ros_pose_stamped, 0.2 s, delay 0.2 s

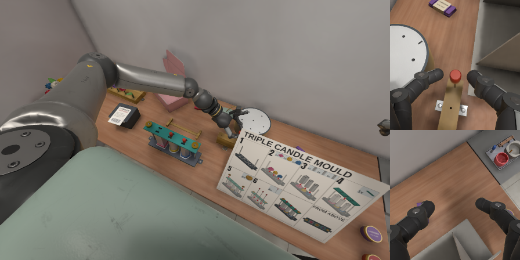R 601 -378 1133, 48 -33 -81, -49 -87 6, 52, tips 0 -36 145, 23 103 129, 0 34 146, -23 103 129. L 558 46 931, 15 -75 -64, -99 -16 -5, 29, tips 0 25 145, 23 -100 131, 0 -22 146, -23 -103 129. Base. Head 29 56. Camera 118 34 1532, 49 27 -83, 48 -88 0
right_pose: {position: {x: 0.6014, y: -0.3775, z: 1.1326}, orientation: {x: 0.922, y: -0.235, z: 0.290, w: 0.106}}
right_gripper: {position: 0.0523}
right_thumb: {thumb_x: 0.0000, thumb_y: -0.0358, thumb_z: 0.1450}
right_index: {index_x: 0.0230, index_y: 0.1025, index_z: 0.1293}
right_middle: {middle_x: 0.0000, middle_y: 0.0343, middle_z: 0.1463}
right_ring: {ring_x: -0.0230, ring_y: 0.1025, ring_z: 0.1293}
left_pose: {position: {x: 0.5581, y: 0.0457, z: 0.9306}, orientation: {x: 0.684, y: -0.595, z: 0.335, w: 0.259}}
left_gripper: {position: 0.0295}
left_thumb: {thumb_x: 0.0000, thumb_y: 0.0247, thumb_z: 0.1450}
left_index: {index_x: 0.0230, index_y: -0.1005, index_z: 0.1311}
left_middle: {middle_x: 0.0000, middle_y: -0.0225, middle_z: 0.1462}
left_ring: {ring_x: -0.0230, ring_y: -0.1027, ring_z: 0.1290}
base: {forward: 0.0000, left: 0.0000, turn_left: 0.000}
head: {pan: 0.501, tilt: 0.980}

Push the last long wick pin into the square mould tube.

right_pose: {position: {x: 0.6013, y: -0.3774, z: 1.1328}, orientation: {x: 0.922, y: -0.235, z: 0.290, w: 0.106}}
right_gripper: {position: 0.0530}
right_thumb: {thumb_x: 0.0000, thumb_y: -0.0357, thumb_z: 0.1451}
right_index: {index_x: 0.0230, index_y: 0.1017, index_z: 0.1294}
right_middle: {middle_x: 0.0000, middle_y: 0.0344, middle_z: 0.1462}
right_ring: {ring_x: -0.0230, ring_y: 0.1017, ring_z: 0.1294}
left_pose: {position: {x: 0.5581, y: 0.0457, z: 0.9305}, orientation: {x: 0.684, y: -0.594, z: 0.336, w: 0.258}}
left_gripper: {position: 0.0193}
left_thumb: {thumb_x: 0.0000, thumb_y: 0.0183, thumb_z: 0.1450}
left_index: {index_x: 0.0230, index_y: -0.1025, index_z: 0.1291}
left_middle: {middle_x: 0.0000, middle_y: -0.0175, middle_z: 0.1462}
left_ring: {ring_x: -0.0230, ring_y: -0.1029, ring_z: 0.1292}
base: {forward: -0.0001, left: 0.0000, turn_left: 0.000}
head: {pan: 0.500, tilt: 0.980}
